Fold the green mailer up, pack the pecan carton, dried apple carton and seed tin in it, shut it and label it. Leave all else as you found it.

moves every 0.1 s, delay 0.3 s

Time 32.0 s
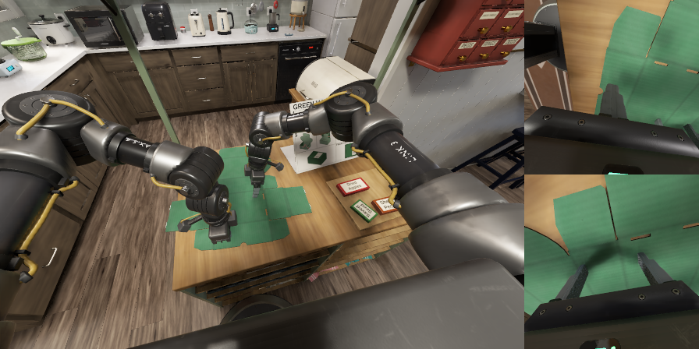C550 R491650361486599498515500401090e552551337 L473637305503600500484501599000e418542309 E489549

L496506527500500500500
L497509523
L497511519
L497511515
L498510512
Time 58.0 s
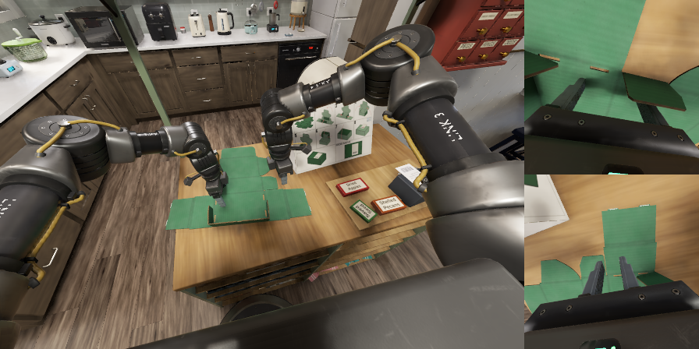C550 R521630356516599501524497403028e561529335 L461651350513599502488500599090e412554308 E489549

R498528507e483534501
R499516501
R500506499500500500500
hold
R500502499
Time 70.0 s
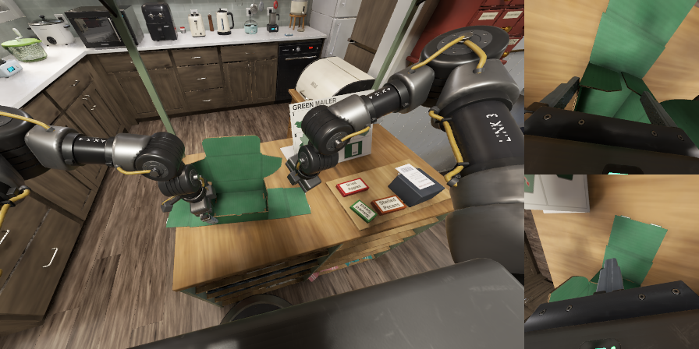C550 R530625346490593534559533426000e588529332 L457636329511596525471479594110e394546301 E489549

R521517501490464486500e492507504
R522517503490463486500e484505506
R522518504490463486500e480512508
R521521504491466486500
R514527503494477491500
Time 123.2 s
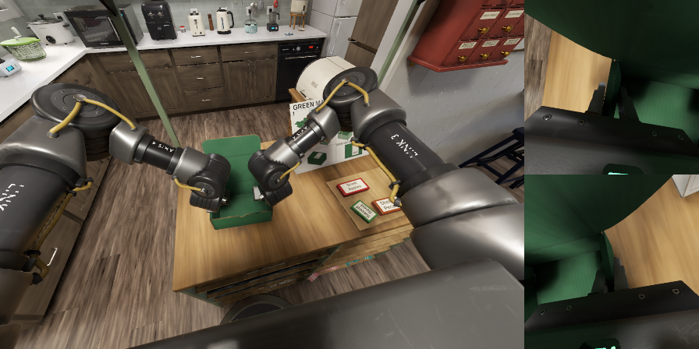C550 R505643347491585551599500517009e549544335 L455642338482586548598511516018e424542309 E489549

L500503498500500499495
L500503498
hold
hold
L500505498500499501508
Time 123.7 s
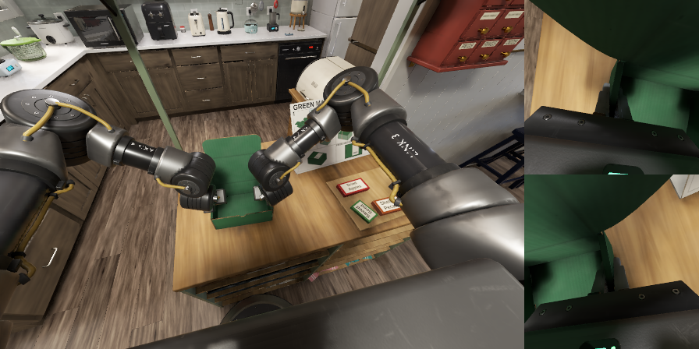C550 R505643347492585552599499517009e550544336 L456642339492587549599500516009e414543308 E489549

L500506498
L500509498
L500511498
L500513498499500501508
L500514498
L500513498
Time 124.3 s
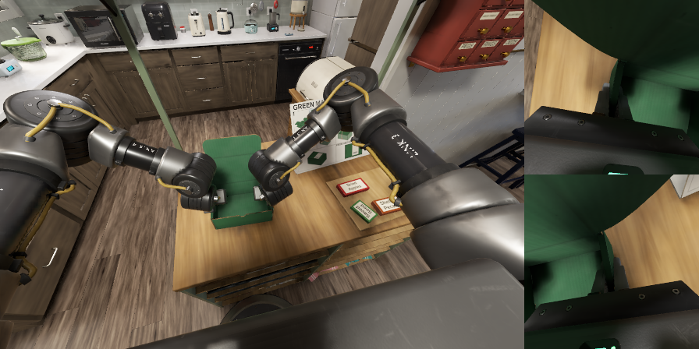C550 R505643347492585552599500516009e550544336 L456642339492586550599500517010e415544308 E489549

L500514498
L500515498
L499516499
L499516500
L499517500504500501510
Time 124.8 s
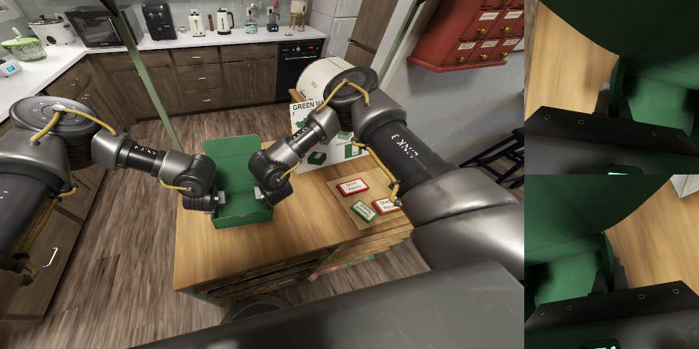C550 R505643347492585552599499516009e550544336 L456645339492588547599500516010e414546308 E489549

R499500498 L499517500504500502506
L499516500505500502500
hold
hold
hold
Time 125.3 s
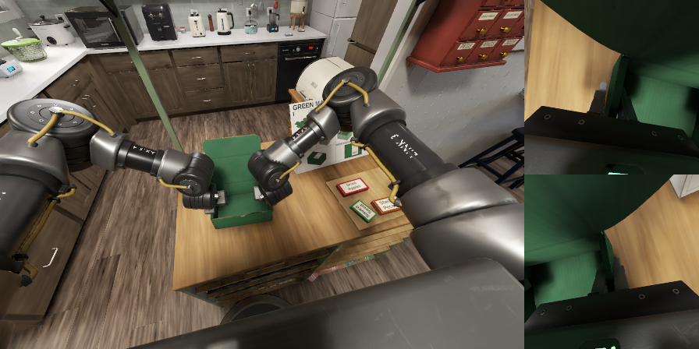C550 R505643347492585552599499516009e549544336 L456646339493590544599500516016e413547308 E489549

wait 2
R499500498500499501515 L499501502508500501508e504503502
L500489502
R500499497 L501486502
R501495496 L501488498
R501484494 L501482495
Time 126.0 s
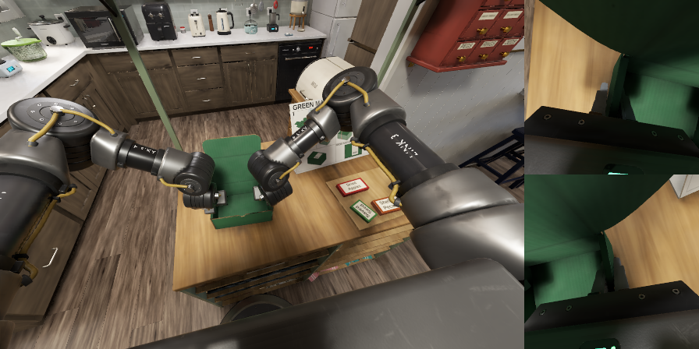C550 R505643347492585552599499516009e549544336 L456646338492590543599501516016e413546308 E489549

R500473492 L501472494
R500466492 L502466493
R500465492 L502464492
R501467492e507469494 L502466493
R504470492499503500500e505464491 L499470492498500499503e487477490
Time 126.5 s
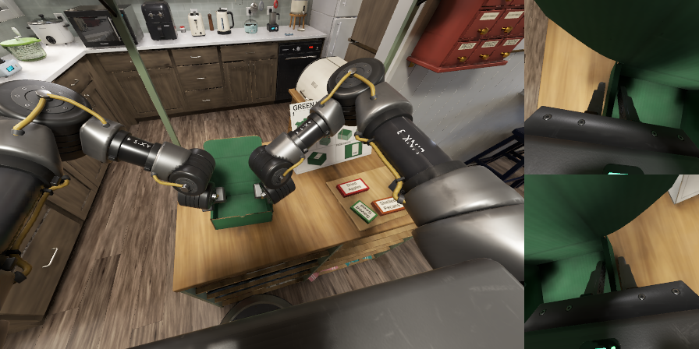C550 R505638346491585552599500517024e550539335 L456639338492587549599500516024e415538307 E489549

R522478486495514503500e515471493 L486478484490501490500e446484476
R541487480492527506504e531482497 L473484475482504480506e403500460
R554492479490533507500e549491501 L467484471480509474500
R563495482489534507513e565496500 L466480473482514473504
R570499487490530506500e579503497 L474477484493522477500
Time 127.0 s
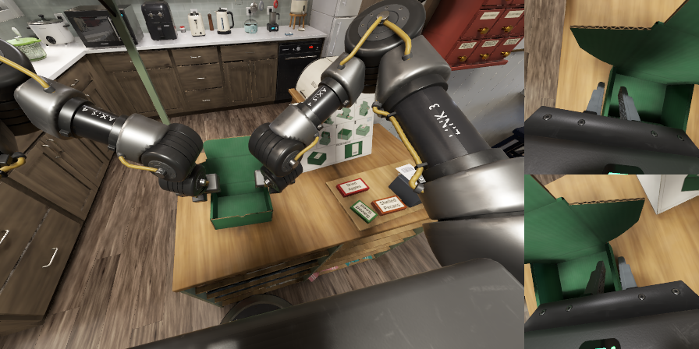C550 R509619342493586550600503508024e551519330 L453620333497590544599496516027e406523301 E489549

R574503492491525505508e587510491 L486476496505529482504
R575506496492522505500e592515483 L494478505514531487500
R572506497493521504509 L498480511520530491504
R570506497493520504500 L500482513523529493500
R570505497493520504509 L501483513524529494503
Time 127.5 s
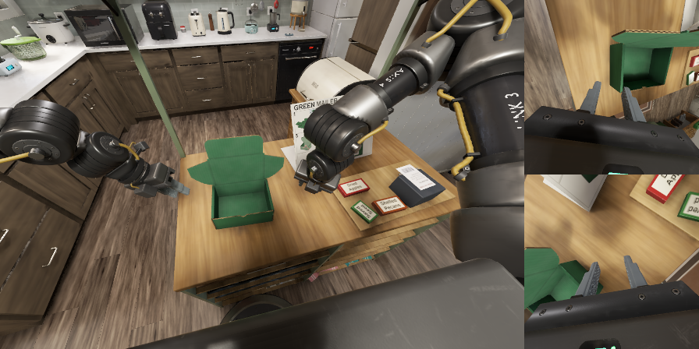C550 R544617336506594534588511454045e585514327 L440608324543588518590459487038e364529271 E489549

R570504497493521504500e566524456 L503484513524528494500
R572504497493521504508e554523455 L505484514525528494503
R571504498493521504500e543524458 L505484515525528494500
R571504498493521504509e533524463 L506485516525528495500
R570504498493521504500 L513491524521523495500
